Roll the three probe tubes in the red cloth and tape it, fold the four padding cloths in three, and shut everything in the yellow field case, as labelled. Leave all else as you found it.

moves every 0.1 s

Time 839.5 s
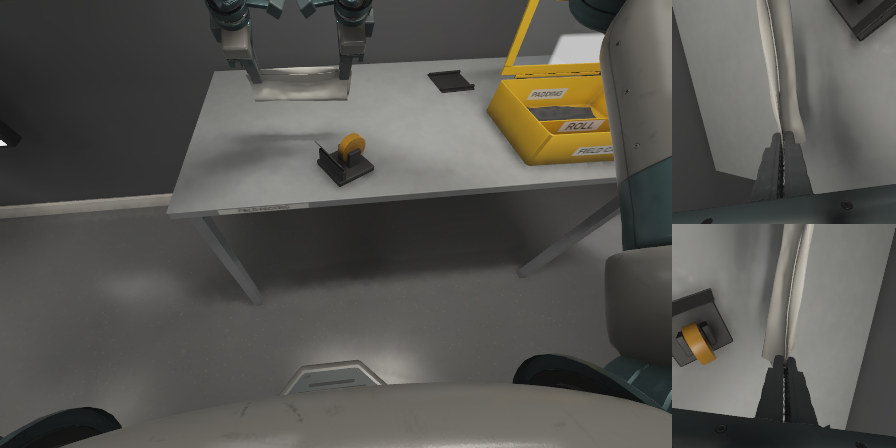C555 R505581421496587550493450586003e582514340 L451581417496587550507550414004e401511320 E494554

B504433501
B504430501
B505428500
B505426500
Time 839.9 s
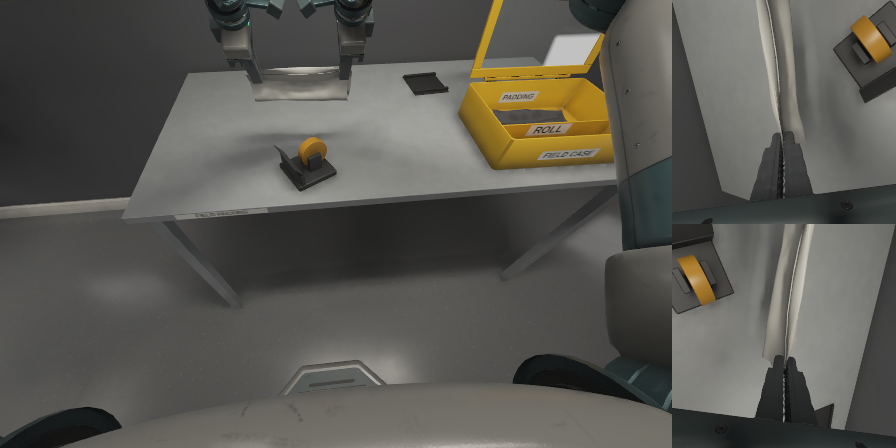C555 R505581421496587550493450586003e578514339 L451581417496587550507550414004e397511320 E494554

B505424500
B505423500
B505422500
B505421500
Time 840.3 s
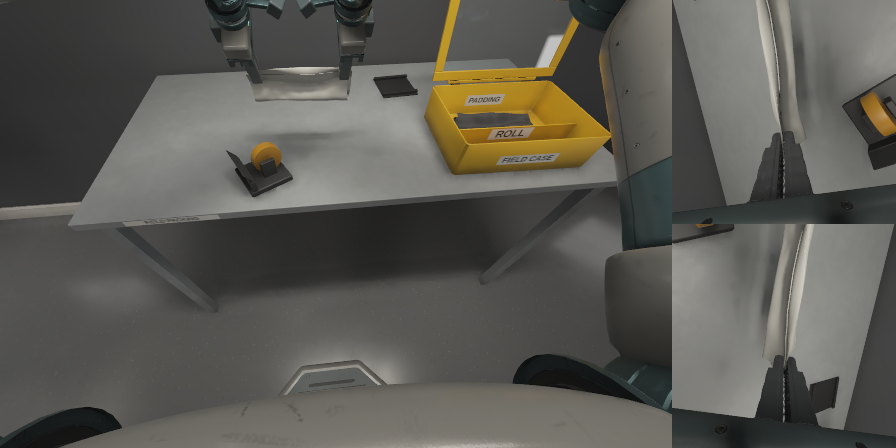C555 R505581421496587550493450586003e582514340 L451581417496587550507550414004e401511320 E494554

B505420500
B505420500
B505421500
B505421500
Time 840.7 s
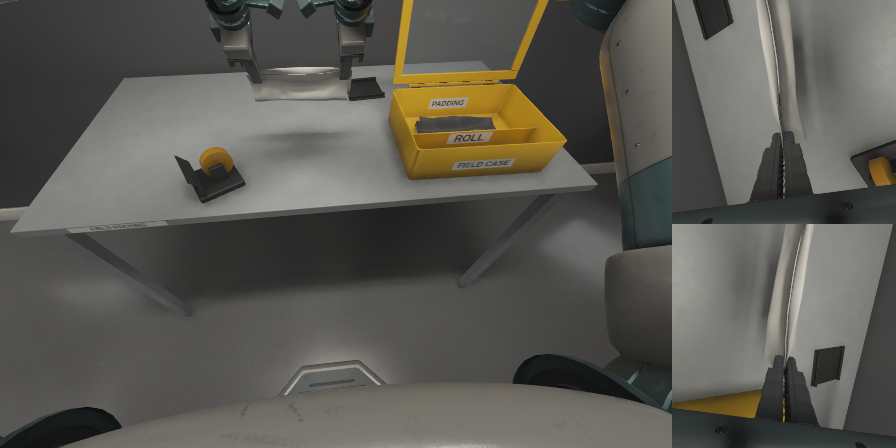C555 R505581421496587550493450586003e582514340 L451581417496587550507550414004e401511320 E494554

B505422500
B505423501
B505425501
B505426500
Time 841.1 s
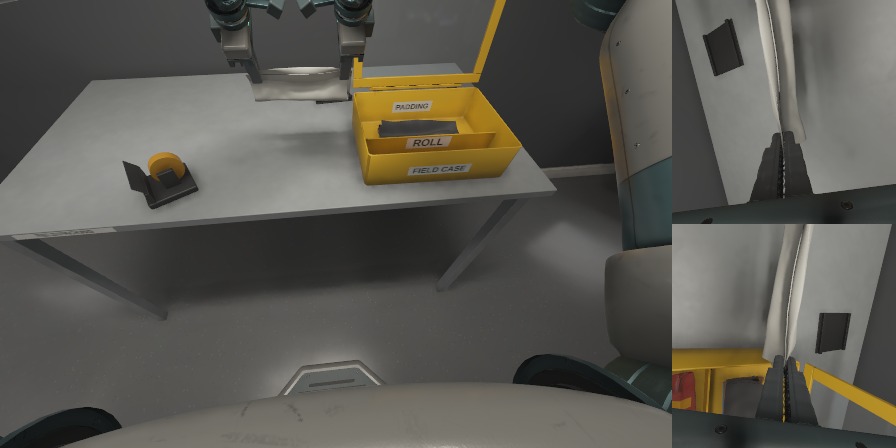C555 R505581421496587550493450586003e578514339 L451581417496587550507550414004e397511320 E494554

B504428500
B504430500
B504433500
B504435500
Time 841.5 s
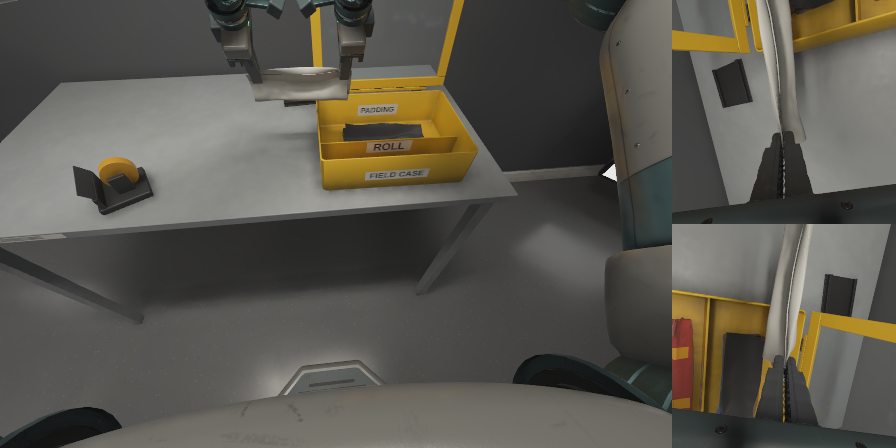C555 R505581421496587550493450586003e578514339 L451581417496587550507550414004e397511320 E494554

B504438500
B504442500
B504446500
B503449500
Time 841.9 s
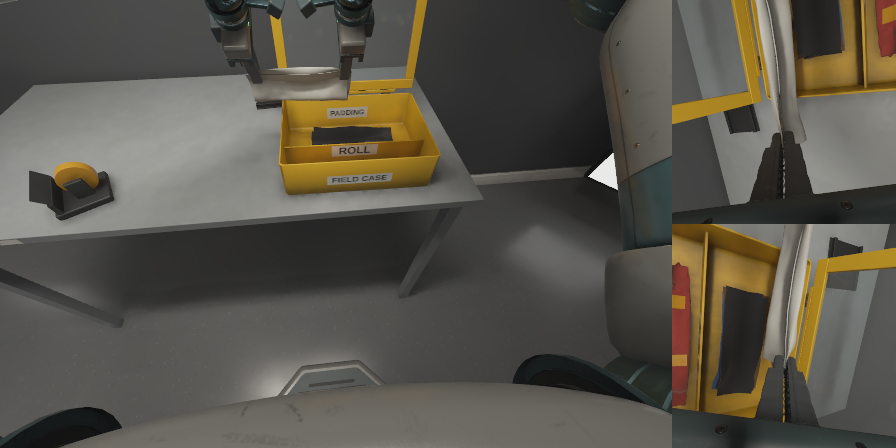C555 R505581421496587550493450586003e578514339 L451581417496587550507550414004e397511320 E494554

B503453500
B503457500
B503462500
B502466501
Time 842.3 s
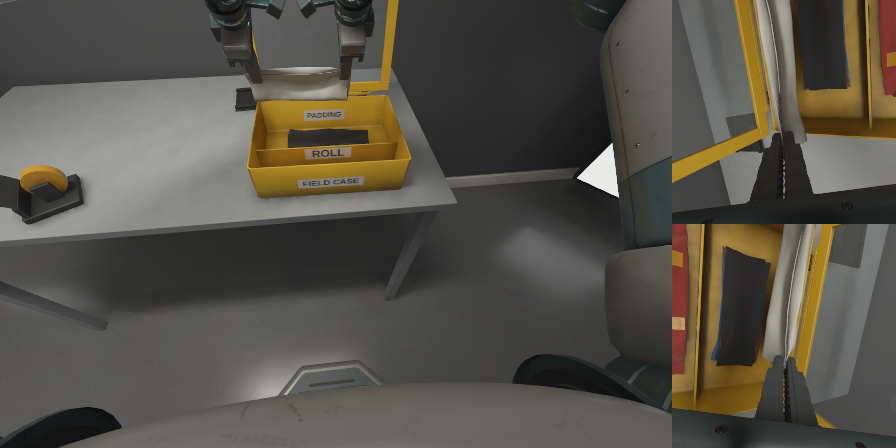C555 R505581421496587550493450586003e580514339 L451581417496587550507550414004e399511320 E494554

B501471500
B501475500
B501480500
B501484500
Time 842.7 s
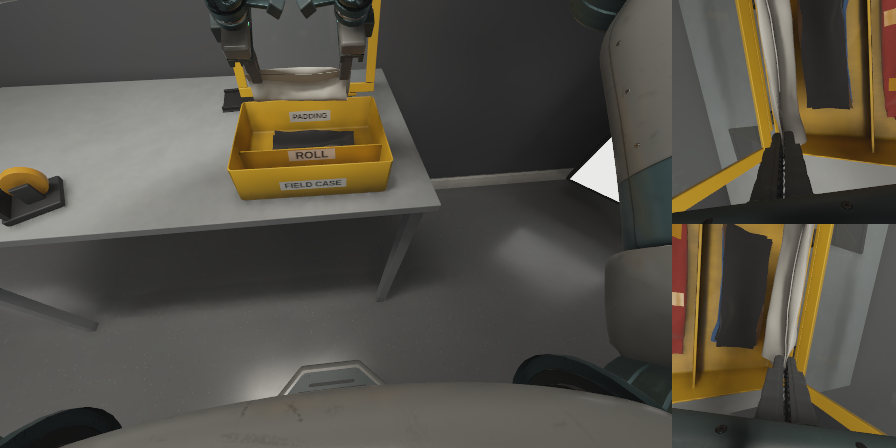C555 R505581421496587550493450586003e579514339 L451581417496587550507550414004e398511320 E494554

B501490500
B501495500
hold
hold
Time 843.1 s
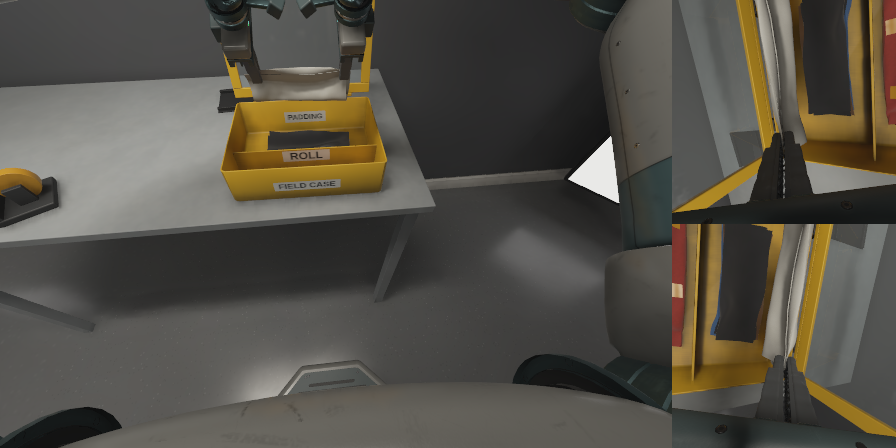C555 R505581421496587550493450586003e578514339 L451581417496587550507550414004e397511320 E494554

hold
hold
hold
hold
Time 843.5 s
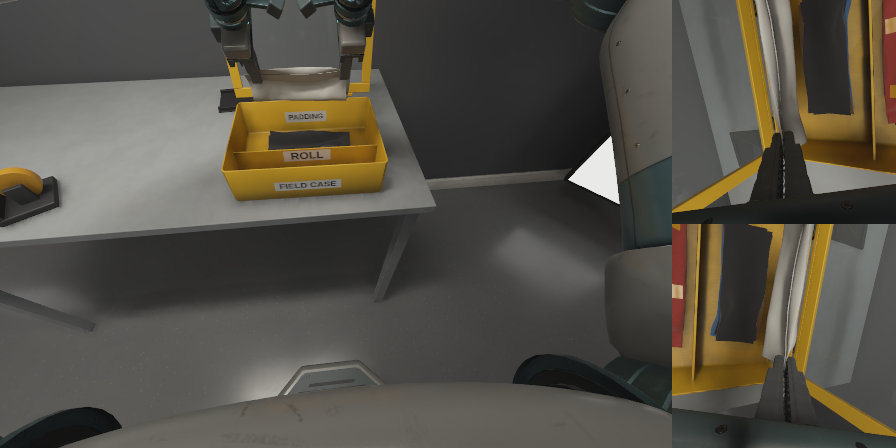C555 R505581421496587550493450586003e578514339 L451581417496587550507550414004e397511320 E494554

hold
hold
R500502500 L500502500
R500506501 L500505501
R499513504 L499513504
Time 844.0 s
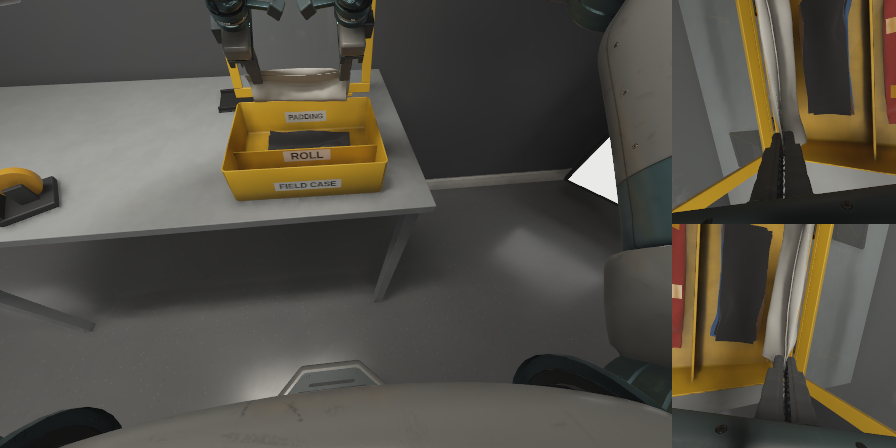C555 R505582422496587550493450586003e578515339 L451582417496587550507550414004e397512320 E494554

R499520507 L499520508
R498528510 L498528511
R499533513 L498533513
R499536514 L499536515
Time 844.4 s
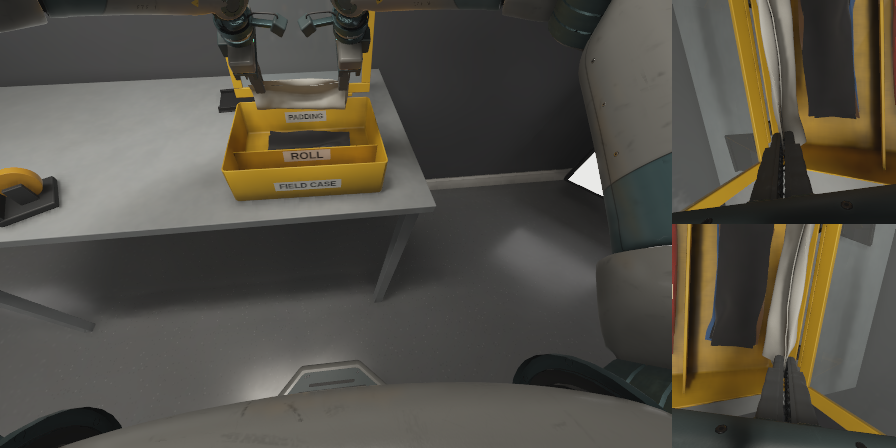C555 R505591425496587549493450587003e576520341 L451591421496587550507550414004e399517322 E494554

R500537516 L499538515
R500537514 L500537514
R501537511 L500538510
R501538502 L501538503
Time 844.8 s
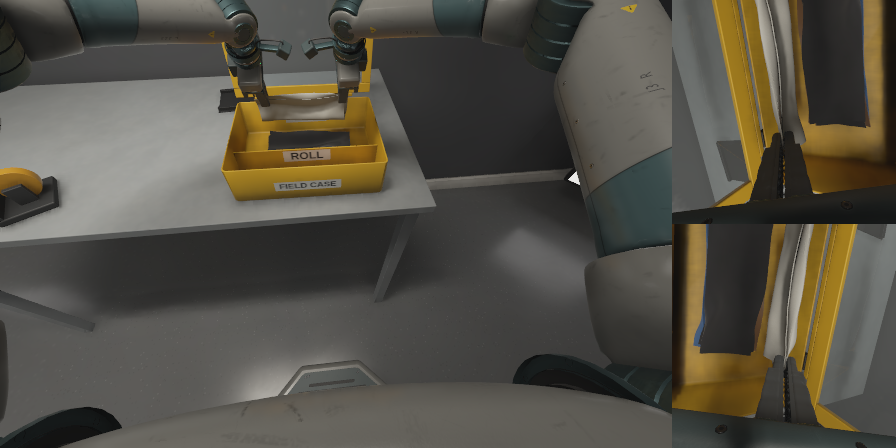C555 R505601429496587549493450586003e574527343 L451601425496587550507550414004e401524326 E494554

R501538494 L501537494
R502536485501500500500 L502535485501500500500e497514502
R502533478 L502533478
R503531474502500500500e509509500 L503531474502501500500
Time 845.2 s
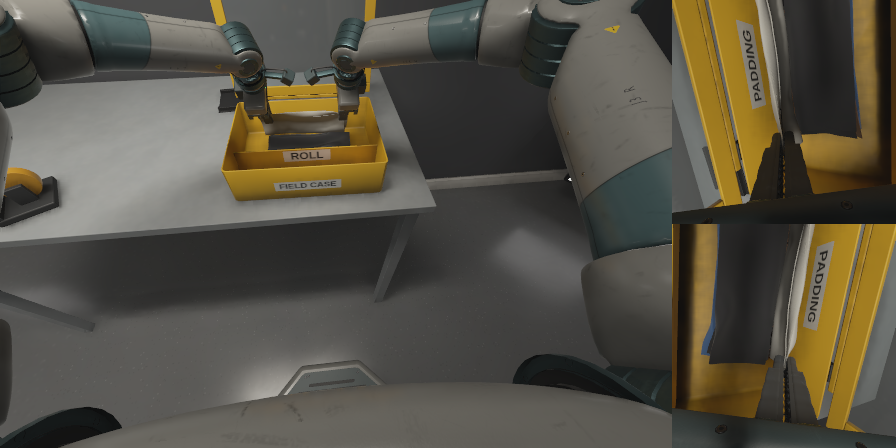C555 R505614426496586550493449586003e575533344 L451614421496586551507551414004e400529326 E494554

R503529472502500501500 L503529472502501500500
R503526473 L503527473
R503523475501500501500 L502523475501500500500
R502517479 L502518480
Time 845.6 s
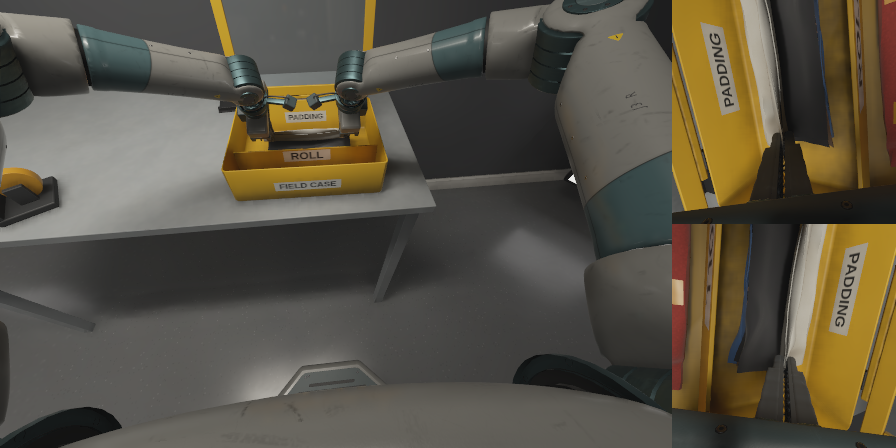C555 R506622418495585552493447585003e579535344 L452622414496585552507553415004e396531326 E494554

R502512484 L502512485
L501506490
R501502495
L500500497
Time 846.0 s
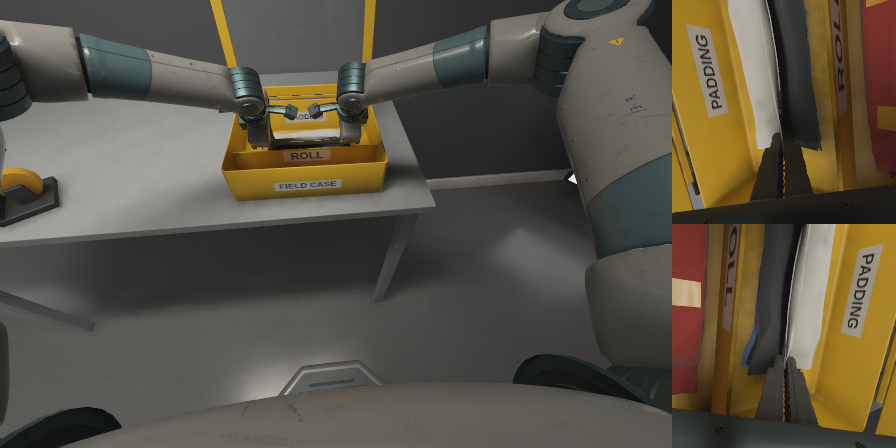C555 R506625415495585553493447585003e580536344 L452625411496585553507553415004e395533325 E494554

hold
hold
R500498500501500499510 L500498500501500500510
R500497501501500499513 L500496501501500500513
R499495502 L500495502
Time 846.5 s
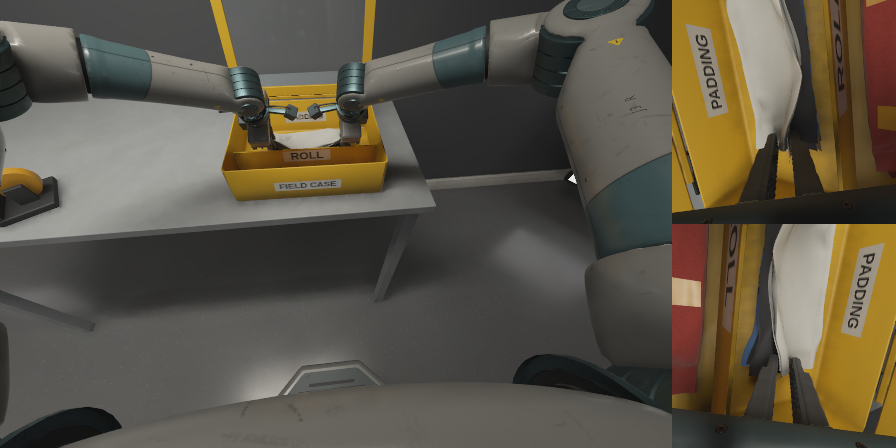C555 R506625415496585553493447585016e580536344 L452625411496585553507553415017e395533325 E494554

R499493503500500500500 L500493503
R500493500 L500493500
R501492496500500500504 L501492496500500500504
R502490489 L501490489
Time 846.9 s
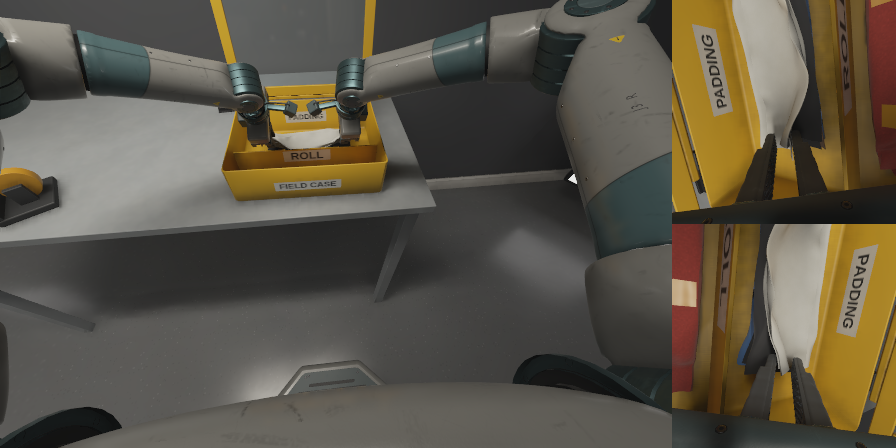C555 R506623416496585553493447584020e580535344 L452623412496585553507553416021e395532325 E494554

R502487483 L502487483
R502484480499500500500 L502484480499500500500
R502481480497500500504 L503481480497500500504
R502479482496500500500 L502479482496500500500
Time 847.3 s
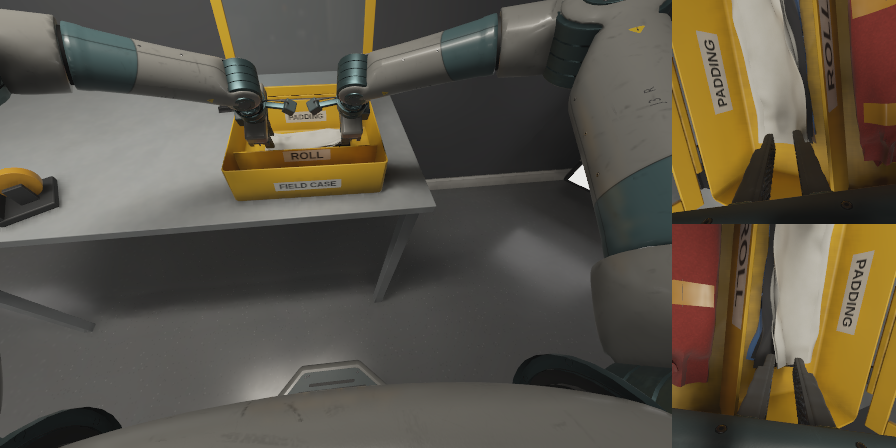C555 R506619411496585552493447585024e583532343 L453619407496585552507553415025e393528323 E494554

R502479484494500500500 L502478484494500500500e500485496
R502481488 L501481488e500486496
R501484491495500500503 L501485491495500500503e503489498
R501489492495500499500 L501489493495500500500
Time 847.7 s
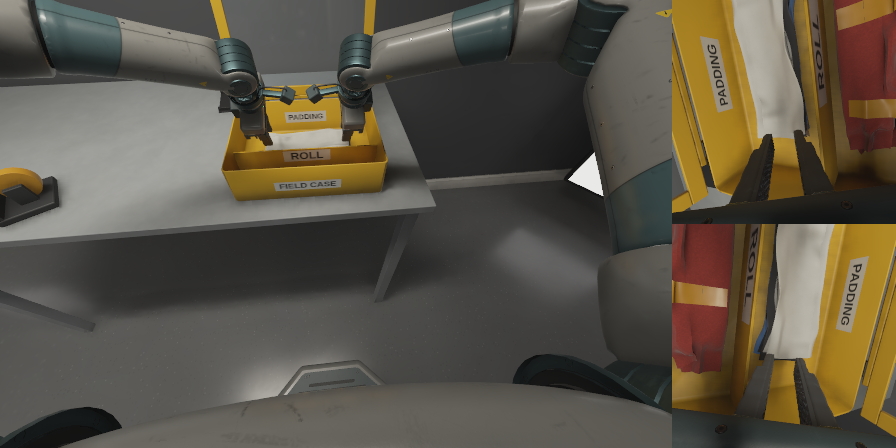C555 R507613407496588548493452587027e584528342 L453613403496588548507548413028e392523322 E494554

R501491493493501499505 L501490493493500499505
R501488490489500498500 L501488491489500499500
R501483488484500498505 L500483488484499499505
R501477487480500498500 L501477486480499498500
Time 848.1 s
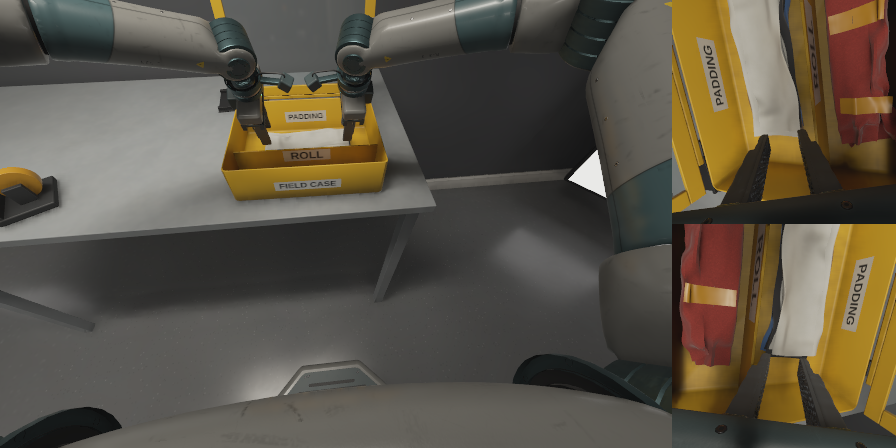C555 R507609405497592539492461592037e583525341 L453609400497592539507539408038e393521321 E494554

R501472488478500498505 L502472486477499498505
R501468490477499498500 L503468487477499497500
R500466491478498498500e472494504 L503466488478499498500
R500470493481498499500e474495503 L502470490482499498500
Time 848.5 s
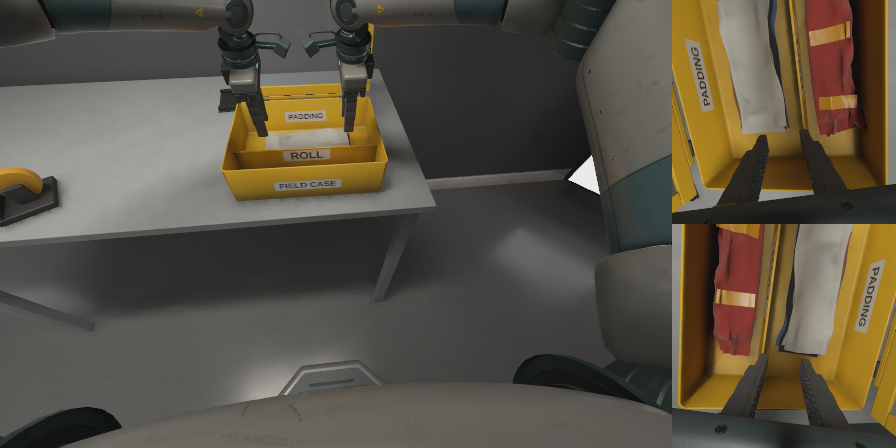C555 R508601402499599516491484598042e578523342 L453601397498599516509516402043e398519323 E494554

R499476494486499499500 L502476492486500498500
R500484495 L501485495492500499500
hold
L500496498
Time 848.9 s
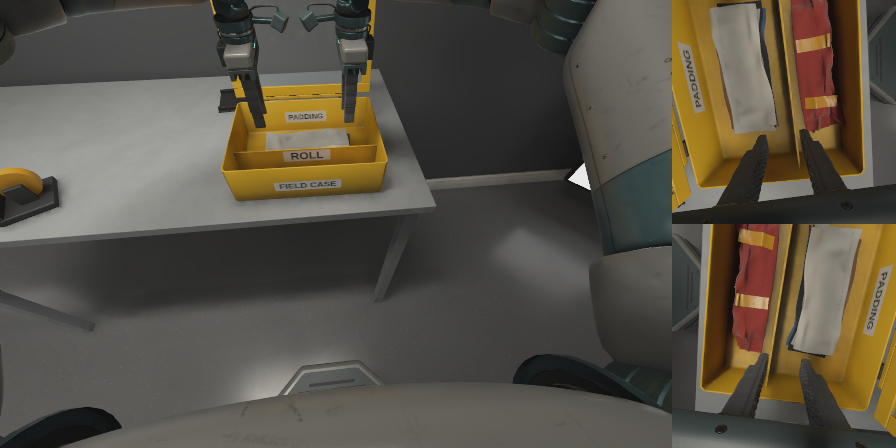C555 R507595400500600504490496599042e573522342 L454595395500600504510504401043e402519325 E494554

hold
R501499499500500500500
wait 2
E500498
E504481
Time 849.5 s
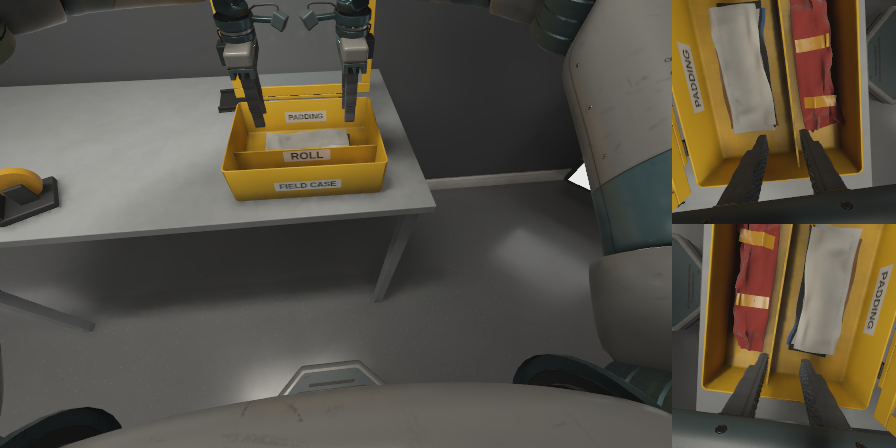C555 R508595400500600503490497599042e573522342 L454595395500600504510504401043e402519325 E494554

E510453
E517423
E521407
E519415
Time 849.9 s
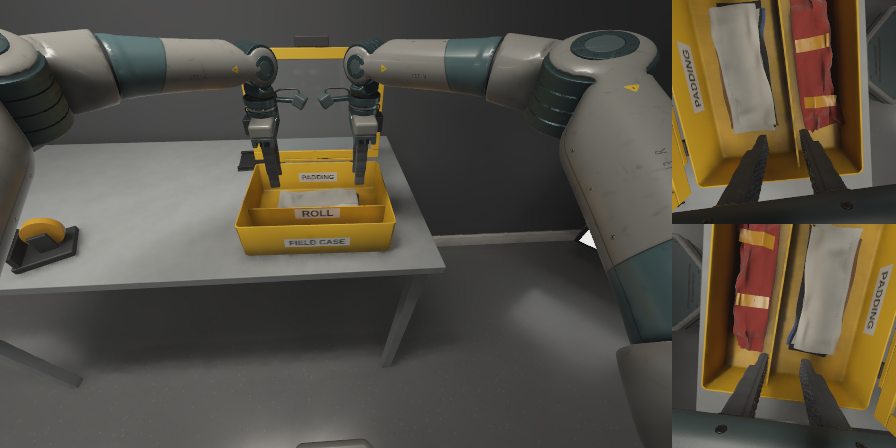C541 R517600397500600503496497600042e579527335 L463600394500600504504504400043e407524327 E497540

E513442
hold
hold
hold
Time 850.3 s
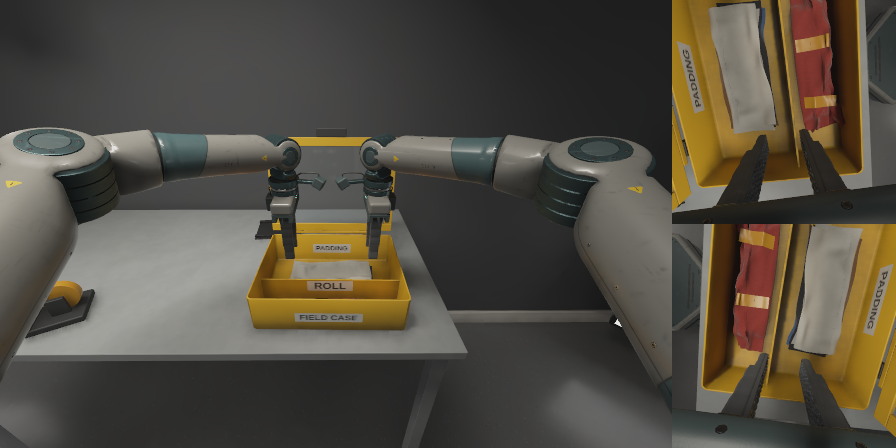C529 R524604395500600503500497600042e583531330 L470604395500600504500504400043e412528329 E500529

hold
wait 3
R500494499e497499502 L500494499e505497502
R500487499e497491502 L500487499e505489502
R500476499e497482502 L500476499e505480502
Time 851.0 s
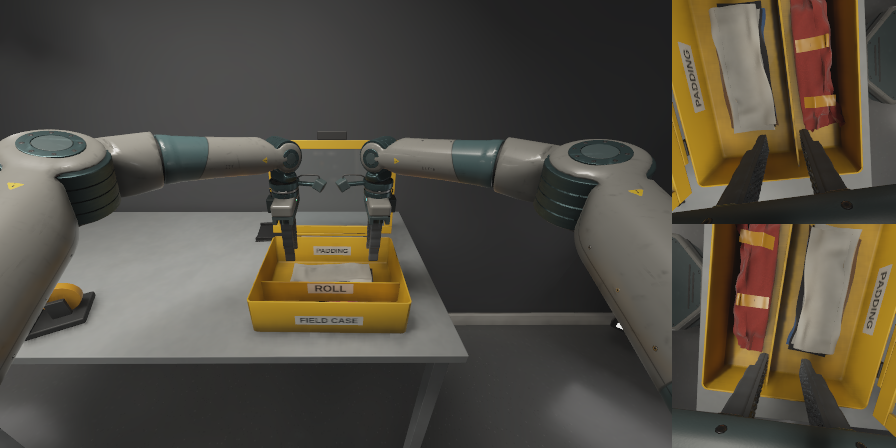C529 R524604394500600503500497600042e583531330 L470604395500600504500504400043e412528329 E500529

R500468498e496474501 L500468498e504474502
R500464498e496471501 L500464498e504472501
R500465498e496472501 L500465498e504473502
R500468498e496474502 L500468499e504474502
